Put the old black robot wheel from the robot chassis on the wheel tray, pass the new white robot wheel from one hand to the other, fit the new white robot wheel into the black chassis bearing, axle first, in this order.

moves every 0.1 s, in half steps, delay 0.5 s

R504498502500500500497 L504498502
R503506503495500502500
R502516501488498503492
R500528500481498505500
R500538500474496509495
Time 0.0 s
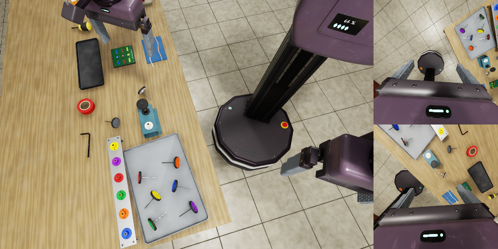C568 R462598338500600500406500534110e502516402 L553588257500600500406500534110e622516293

R501546498470496509500 L503500503
R502546496467496510495
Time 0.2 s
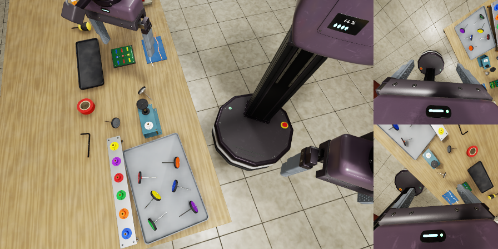C568 R462598338500600500406500534110e501516402 L553588257500600500406500534110e622516293

R502546494466494509500
R502544496466494509495
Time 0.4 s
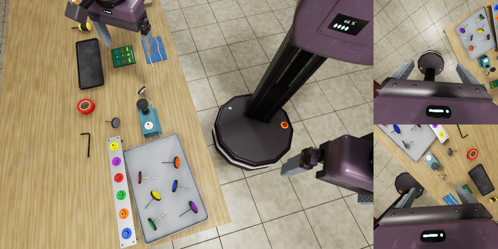C568 R462601338499600494406501533102e501518406 L553588257500600500406500534110e622516294

R503542497466496509500
R503542499466496509495
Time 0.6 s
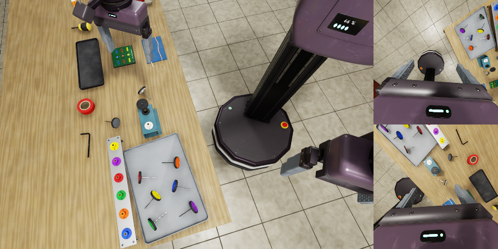C568 R461606338496598483405501532097e501524413 L553588257500600500406500534110e622516294

R501542498467496510500
R500542500467496510495
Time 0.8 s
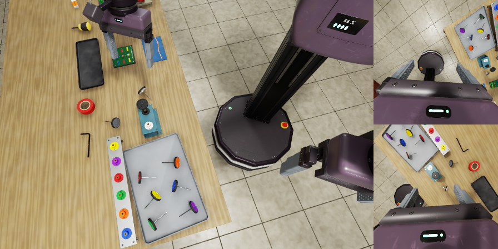C568 R461611337493595470405502530092e503529421 L553588258500600500406500534110e622516293

R500542500466496509500
R502542501466496509495
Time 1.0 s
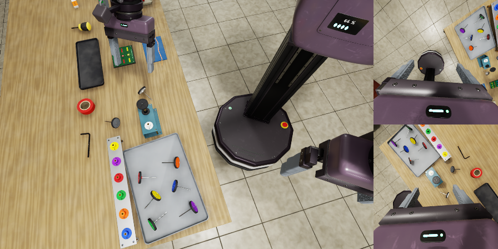C568 R461615337491592461404503528087e506534427 L553588257500600500406500534110e622516293

R502540501467496510500
R502540501467496510495
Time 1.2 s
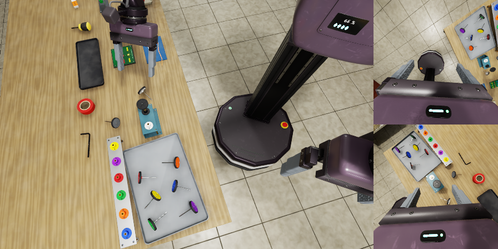C568 R461620336489585449403503526082e510538432 L553588257500600500406500534110e622516293

R502542501468496508500
R501540503468496508500
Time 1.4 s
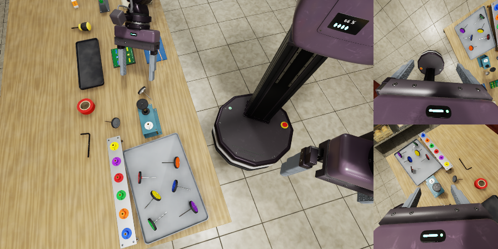C568 R461627336487576436403503523077e512541435 L553588257500600500406500534110e622516293

R503532503473496506500
R503524503482498505500
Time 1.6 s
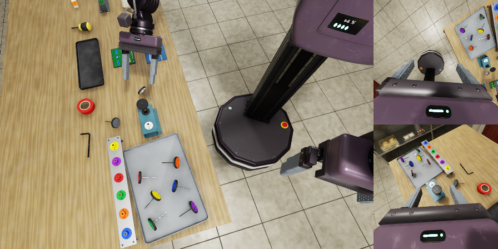C568 R461631336485566426402502522072e513545438 L553588257500600500406500534110e622516293

R504514502489500504500
R504502502496500500497
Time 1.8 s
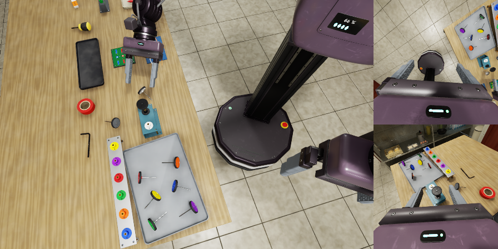C568 R461636335484556418402501520067e513550439 L553588257500600500406500534110e622516293

R504498502500500500497
hold
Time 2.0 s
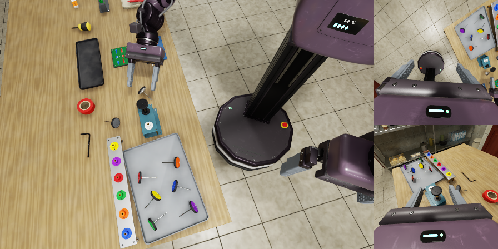C568 R460640335484547413402501518067e511556439 L553588257500600500406500534110e622516293

R502498501500500500497
hold
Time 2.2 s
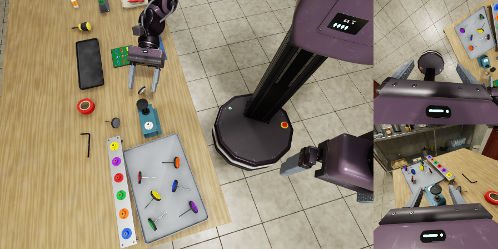C568 R460643336484540410401500517067e510560439 L552588257500600500406500534110e622516293

hold
hold
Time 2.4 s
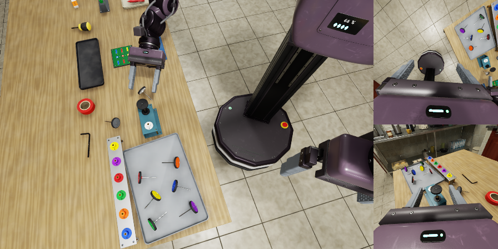C568 R460643336484539409401500517067e510561439 L553588257500600500406500534110e622516293

hold
R504498502
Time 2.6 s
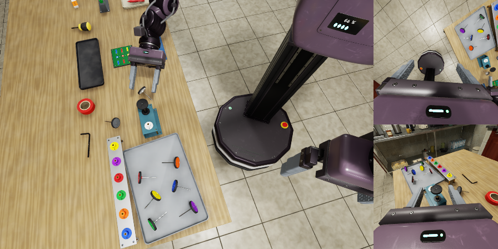C568 R461643336484539409401500517064e510561439 L553588257500600500406500534110e622516293

R506496502
hold
hold
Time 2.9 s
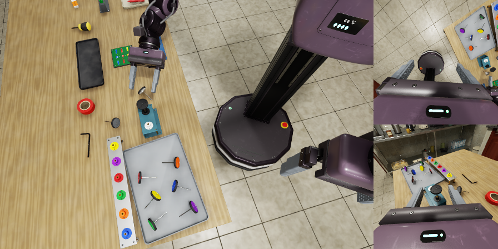C568 R460643336484539409401500517064e510561439 L553588257500600500406500534110e622516293

R503500499500500500497
R501512492
R497526481
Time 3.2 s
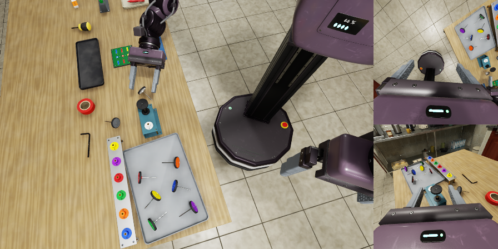C568 R461643336484539409401500517064e510561439 L553588257500600500406500534110e622516293

R496534474
R496534470
R497528472500500500495
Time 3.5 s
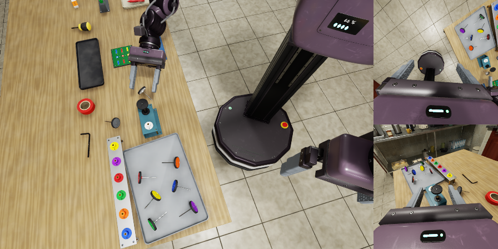C568 R461643336484539409401500517064e510561439 L553588257500600500406500534110e622516293

R499518478
R503508488 L506498502
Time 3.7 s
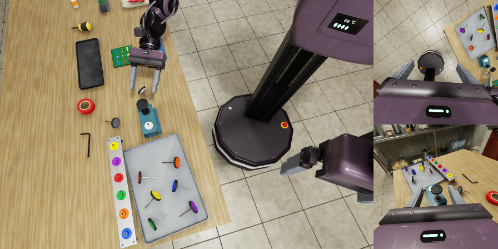C568 R461644335484539409401500517064e509562439 L553588257500600500406500534110e622516293

R503500499
hold
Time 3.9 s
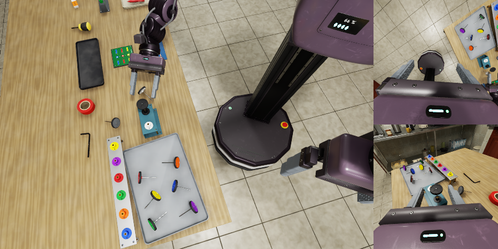C568 R460648332484539409401500517061e505565436 L553588257500600500406500534110e622516293

R502498501502500501460
R502498501502500501460
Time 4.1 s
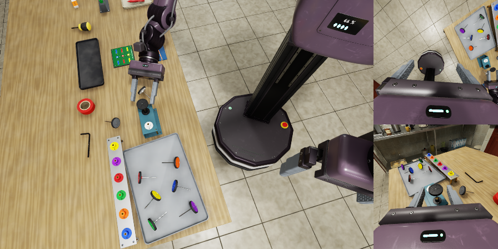C568 R459652328485539409401501517056e502568434 L552588257500600500406500534110e622516293

R502498501499500502460
R504498502499500502490
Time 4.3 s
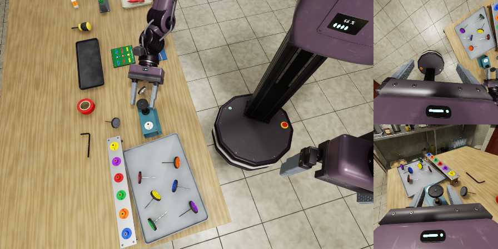C568 R459653327485539409401501517056e500569433 L553588257500600500406500534110e622516293

R502498501500500500490
R502498501500500500490
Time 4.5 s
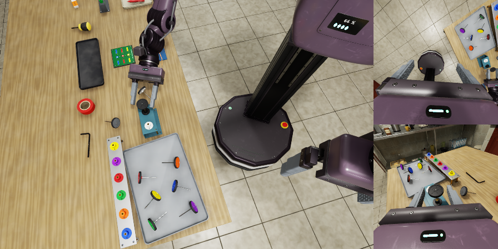C568 R459653327485539409401500517056e500569433 L553588257500600500406500534110e622516293

hold
hold
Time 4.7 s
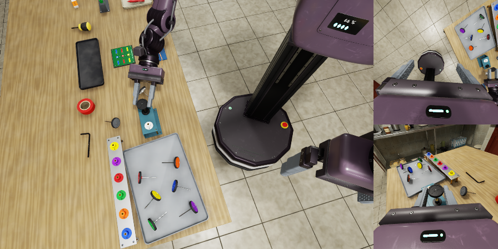C568 R459653327484540410401500517039e500569433 L553588257500600500406500534110e622516293

hold
hold
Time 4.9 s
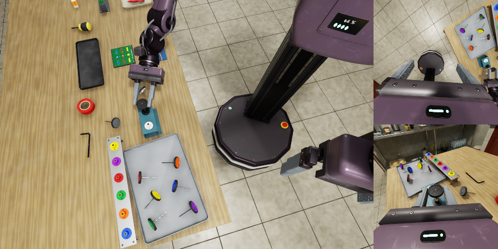C568 R459653327484539409401499517039e500569433 L553588257500600500406500534110e622516293

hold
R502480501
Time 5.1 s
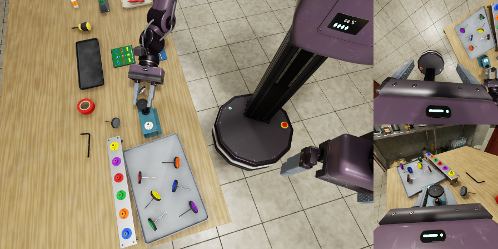C568 R459653327484539409401500517039e500569433 L553588257500600500406500534110e622516293

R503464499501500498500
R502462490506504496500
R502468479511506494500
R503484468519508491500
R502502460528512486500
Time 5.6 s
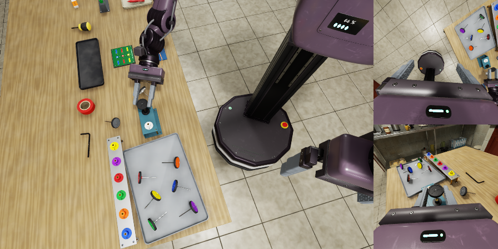C568 R459653327484539409401500517039e500569433 L553588257500600500406500534110e622516293

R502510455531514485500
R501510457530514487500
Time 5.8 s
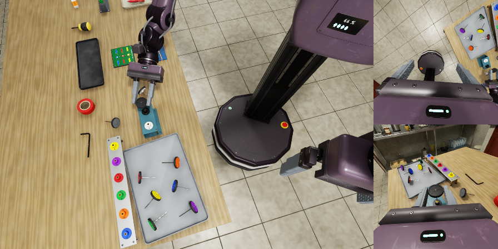C568 R459650327484540410401500517039e502567434 L553588257500600500406500534110e622516293

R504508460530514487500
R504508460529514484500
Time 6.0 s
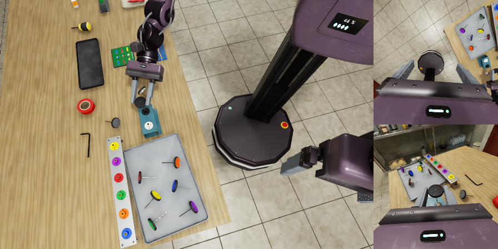C568 R459647325484543411402501519040e502565434 L553588258500600500406500534110e622516293

R504508460529514484500
R504506460531514485500
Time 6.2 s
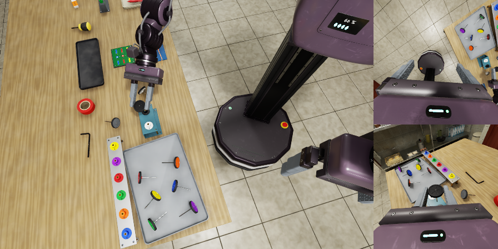C568 R459646321482551416403504523039e499563432 L553588257500600500406500534110e622516293

R504506460530514487500
R504506460530514487500
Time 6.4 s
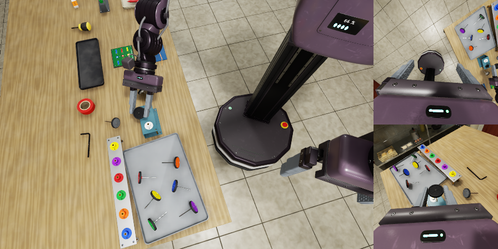C568 R459648315481564425405507530039e495564428 L553588257500600500406500534110e622516293

R506506461531514485500
R506506461531514485500
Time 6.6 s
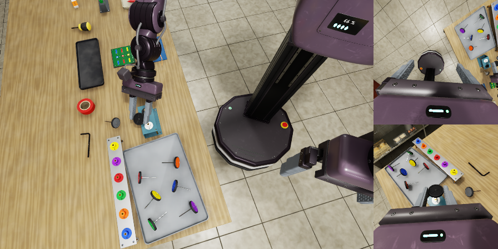C568 R459649310481573434407509536039e490565422 L553588257500600500406500534110e622516293

R506506461530514487500
R506506461530514487500
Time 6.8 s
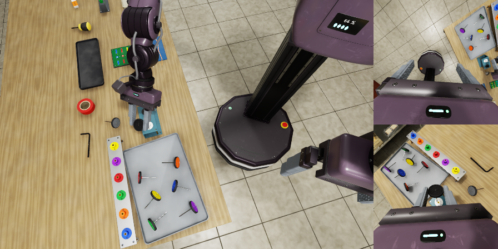C568 R459650307482579441409510541039e485566414 L553588257500600500406500534110e622516293

R506516466531514485500e494500378
R507528473531512485500
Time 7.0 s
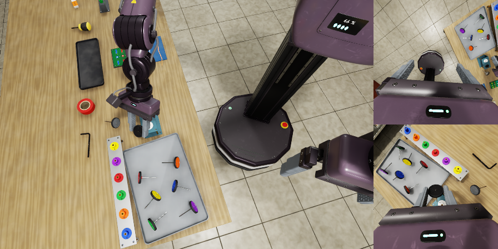C568 R459651301484587454413510548039e480568404 L553588257500600500406500534110e622516293

R506546485527512488500
R507564499524512489500
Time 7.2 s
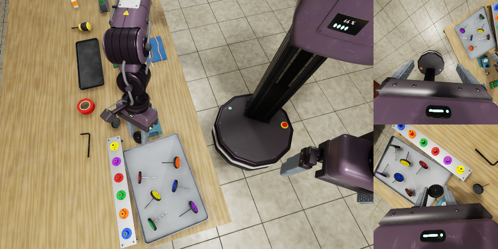C568 R460652296488593465416509554039e476569392 L553588257500600500406500534110e622516293

R505560504519510491500e520520424
R505542504514506493500e520508439
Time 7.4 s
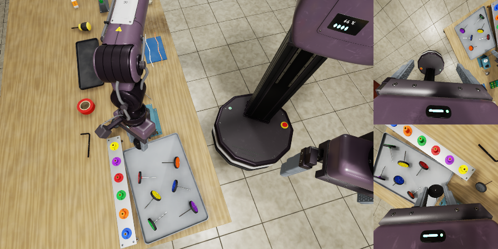C568 R460653293490596474419508558039e474570380 L553588257500600500406500534110e622516293

R503518503
R503502503502502501500
